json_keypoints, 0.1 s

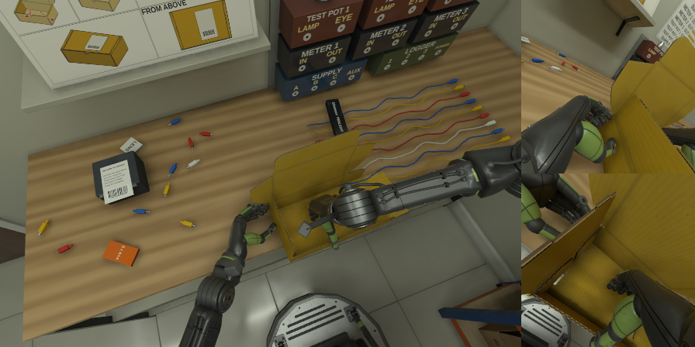R 416 -35 834, -39 -3 -92, 92 5 -39, 88, tips 12 -11 123, 18 90 126, 3 94 125, -12 93 121, -28 93 108. L 483 91 860, 13 -93 -35, -99 -13 -1, 34, tips 11 -27 122, 21 -77 126, 4 -76 125, -13 -77 122, -28 -79 109. Base. Camera 309 168 1539, 41 -13 -90, -34 -94 -1
{"right": {"points": [462.7, -31.2, 944.9, 366.5, -37.8, 855.3, 466.1, -32.5, 813.3], "thumb": [12.0, -11.1, 122.6], "index": [18.3, 90.2, 125.8], "middle": [2.9, 93.9, 124.9], "ring": [-12.5, 92.6, 121.3], "little": [-27.9, 93.1, 107.8]}, "left": {"points": [467.4, 202.2, 902.5, 455.7, 87.3, 860.2, 509.4, 94.5, 860.5], "thumb": [11.1, -27.5, 121.8], "index": [20.9, -77.3, 125.6], "middle": [4.1, -76.1, 125.4], "ring": [-12.5, -76.5, 121.8], "little": [-27.9, -78.6, 109.0]}, "base": [0.0, 0.0, 0.000]}

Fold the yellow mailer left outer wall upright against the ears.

{"right": {"points": [462.0, -29.5, 934.1, 363.9, -36.6, 847.1, 460.4, -30.7, 802.9], "thumb": [14.6, -4.1, 124.1], "index": [21.3, 96.4, 125.4], "middle": [3.6, 97.8, 125.2], "ring": [-12.5, 92.4, 121.3], "little": [-28.3, 93.8, 107.5]}, "left": {"points": [448.7, 192.9, 900.7, 445.5, 75.8, 857.3, 512.6, 94.7, 857.3], "thumb": [17.6, -10.4, 125.4], "index": [21.0, -75.5, 125.5], "middle": [4.1, -76.4, 125.5], "ring": [-12.5, -76.7, 121.7], "little": [-27.8, -78.8, 109.0]}}
